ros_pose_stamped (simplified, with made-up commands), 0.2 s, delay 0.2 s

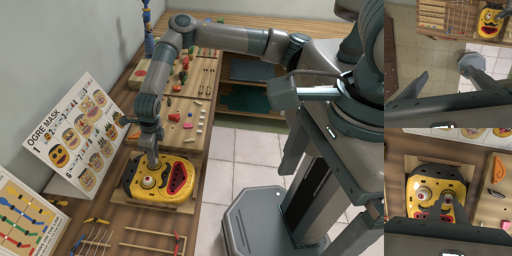R 626 -31 45, 0 0 -100, -26 -97 0, 32. L 376 436 468, 0 0 -100, 0 -100 0, 128. Base. Camera 564 604 795, -9 -73 -68, -99 11 2
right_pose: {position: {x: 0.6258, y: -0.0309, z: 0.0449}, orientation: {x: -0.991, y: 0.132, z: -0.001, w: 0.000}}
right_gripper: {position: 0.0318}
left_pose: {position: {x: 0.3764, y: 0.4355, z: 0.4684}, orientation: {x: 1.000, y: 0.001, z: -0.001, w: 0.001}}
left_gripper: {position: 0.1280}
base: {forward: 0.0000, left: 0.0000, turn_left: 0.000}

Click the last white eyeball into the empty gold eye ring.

right_pose: {position: {x: 0.6250, y: -0.0311, z: 0.0385}, orientation: {x: -0.991, y: 0.132, z: 0.000, w: 0.000}}
right_gripper: {position: 0.0000}
left_pose: {position: {x: 0.3765, y: 0.4354, z: 0.4684}, orientation: {x: 1.000, y: 0.001, z: -0.002, w: 0.001}}
base: {forward: -0.0002, left: -0.0001, turn_left: 0.000}
